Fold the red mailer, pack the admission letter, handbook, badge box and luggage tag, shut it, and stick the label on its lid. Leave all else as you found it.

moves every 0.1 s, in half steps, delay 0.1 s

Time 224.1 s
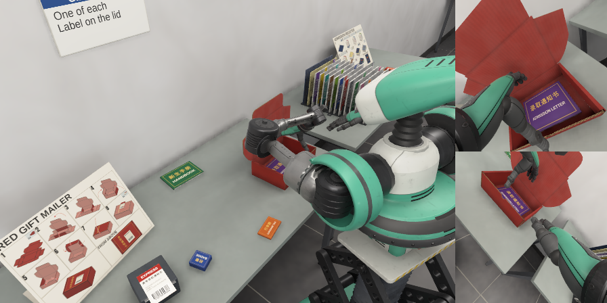C537 R626698534505600498409506542029t555604574i527643597m505654602r482645598l460623585e714639478 L558701526502600504577501436096t515529613i521377613m504376614r487376610l471381590e518637448

B503517472
B505527455
B507533445
B507533444
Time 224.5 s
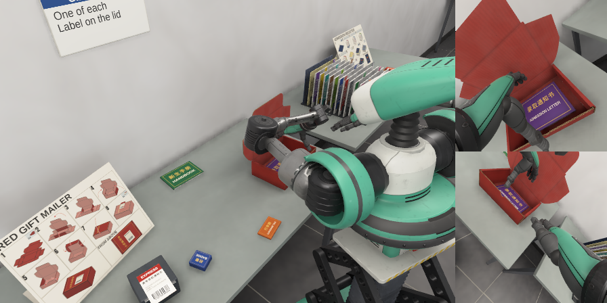C537 R630698531504600497412505548029t555604574i527643597m505654602r482645598l460623585e713639468 L562702528502600504572501430096t515529613i521377613m504376614r487376610l471381590e516637452

B506529452
B504518469
hold
hold
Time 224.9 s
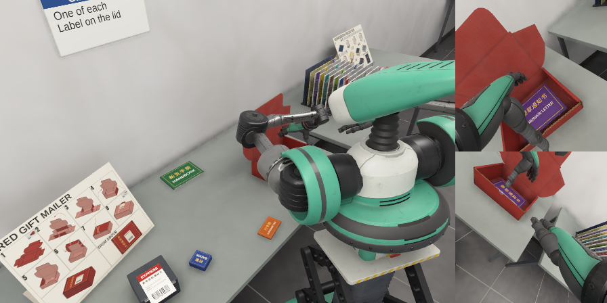C537 R634698524505600497420506559029t555604574i527643597m505654602r482645598l460623585e710639451 L567702530503600504562501422096t515529613i521377613m504376614r487376610l471381590e512637461

hold
hold
hold
hold
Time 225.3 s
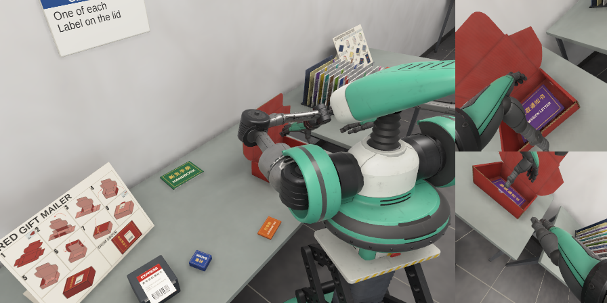C537 R636698524504600497420505560029t555604574i527643597m505654602r482645598l460623585e710639451 L568702530503600504562501421096t515529613i521377613m504376614r487376610l471381590e513637462

hold
hold
hold
hold
